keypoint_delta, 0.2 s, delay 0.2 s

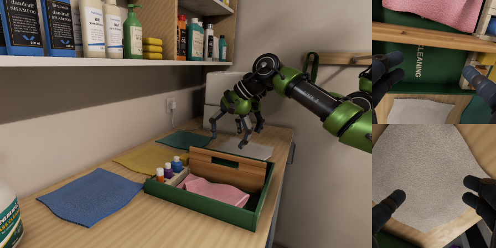R 296 297 971, 0 100 -1, 96 0 27, 71, tips 0 -45 145, 12 44 147, -12 43 146. L 137 231 656, -12 99 5, -90 -13 41, 72, tips 0 45 145, 12 -45 146, -12 -44 146. Base. Camera 386, 1 27 96, 100 -2 0

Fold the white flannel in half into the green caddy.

R511502517492501529508501474t500500500i500500500m500500500 L522509590525512496521493485t500500500i500500500m500500500
